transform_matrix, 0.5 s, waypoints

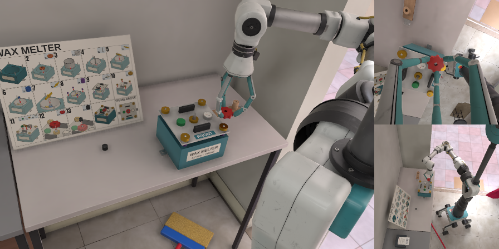R 385 -341 158, 0 0 -100, -87 50 0, 40, tips 0 -27 199, 23 13 199, -22 13 199. Base. Camera 0 390 753, 45 -63 -64, -74 -66 13
matrix: -0.501 -0.865 0.001 0.385 -0.865 0.501 0.001 -0.341 -0.001 0.000 -1.000 0.158; gripper: 0.040; thumb: 0.000 -0.027 0.199; index: 0.023 0.013 0.199; middle: -0.022 0.013 0.199
base: 0.000 0.000 0.000

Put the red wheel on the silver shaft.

matrix: -0.814 -0.581 -0.002 0.418 -0.581 0.814 0.002 -0.309 0.001 0.003 -1.000 0.166; gripper: 0.025; thumb: 0.000 -0.017 0.196; index: 0.011 0.007 0.195; middle: -0.010 0.002 0.195
